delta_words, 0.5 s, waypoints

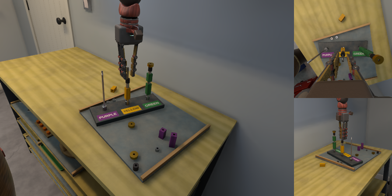R -53 306 653, 0 100 -1, 87 0 48, 27. Base. Camera 496, 4 54 84, 100 -8 0

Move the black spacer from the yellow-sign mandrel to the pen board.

R left 2 down 2 away 2 ccw 1 B500500500
